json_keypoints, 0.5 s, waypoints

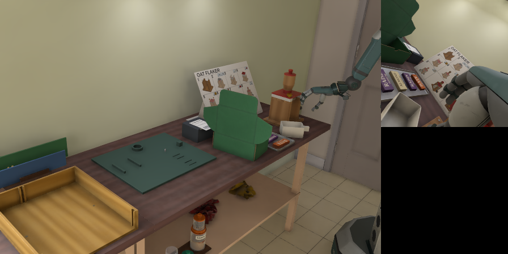R 52 559 962, 0 44 -90, 2 90 44, 49, tips 15 15 124, 21 79 126, 4 79 126. Base. Camera -1871 794 1613, 90 18 -40, 21 -98 5
{"arm": {"points": [52.2, 506.7, 1069.9, 51.8, 528.0, 946.8, 53.1, 590.2, 977.0], "thumb": [15.1, 14.8, 124.5], "index": [21.5, 78.9, 125.7], "middle": [3.7, 79.0, 125.7]}, "base": [0.0, 0.0, 0.000]}

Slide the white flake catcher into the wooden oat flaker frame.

{"arm": {"points": [30.2, 523.2, 1012.7, 41.9, 520.1, 888.4, 34.1, 587.0, 905.4], "thumb": [15.2, 14.5, 124.5], "index": [21.4, 79.0, 125.8]}, "base": [0.1, 0.0, 0.000]}
